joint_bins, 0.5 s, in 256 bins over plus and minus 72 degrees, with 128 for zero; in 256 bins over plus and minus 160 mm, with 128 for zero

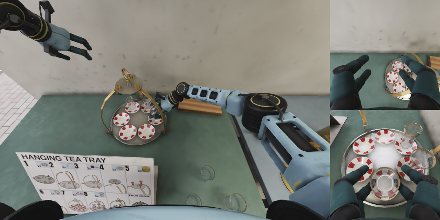R joints 75 14 -104 57 135 -44 15, 547 61 85, -2 70 -71, 100 3 0, 68, tips 19 -42 131, 19 42 131, -19 26 133, -19 -27 133. L joints 127 68 -108 104 -97 69 -52, 581 330 408, 65 0 -76, 0 -100 0, 68, tips 18 42 131, 19 -42 131, -19 -40 131, -19 41 132. Torso joints 687. Base. Head 0 52. Camera 129 1 640, 61 0 -79, 0 -100 0

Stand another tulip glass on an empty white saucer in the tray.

126 127 129 127 128 129 127 155 128 128 128 128 128 128 128 128 128 128 128 128 128 128 128 128 128 128 128 154 128 128 128 128 128 128 128 128 128 128 128 128 128 128 128 128 128 128
